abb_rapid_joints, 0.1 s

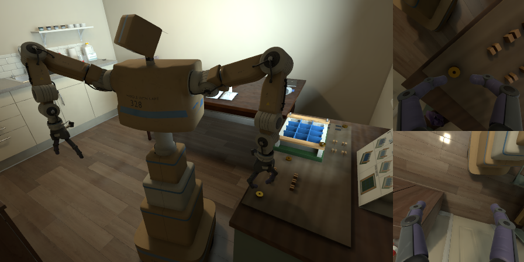R joints -38 136 19 130 -46 9 67, 295 -368 148, 0 0 -100, 0 100 0, 126, tips 0 -74 146, 0 74 147. L joints -26 119 -28 115 -29 4 66, 210 538 61, -1 0 -100, -62 79 1, 39, tips 0 28 130, 0 -28 131. Torso joints 522. Base. Camera 904 501 713, -82 -28 -49, -29 96 -6
T_ROB_R: MoveAbsJ [-38.5,135.9,18.7,129.6,-46.1,8.9,66.9], vmax, fine, tool0;
T_ROB_R: g_MoveTo 126.1;
T_ROB_R: Set_thumb [0.0,-74.4,146.1];
T_ROB_R: Set_index [0.0,73.6,146.7];
T_ROB_L: MoveAbsJ [-26.3,119.4,-27.8,115.5,-28.6,3.7,65.6], vmax, fine, tool0;
T_ROB_L: g_MoveTo 39.2;
T_ROB_L: Set_thumb [0.0,28.0,129.8];
T_ROB_L: Set_index [0.0,-27.9,130.6];
Set_torso [521.9];
Set_base [0.0,0.0,0.0];

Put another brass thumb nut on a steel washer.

T_ROB_L: MoveAbsJ [-29.2,118.2,-22.4,114.0,-31.3,3.9,72.9], vmax, fine, tool0;
T_ROB_L: g_MoveTo 39.0;
T_ROB_L: Set_index [0.0,-27.6,130.5];
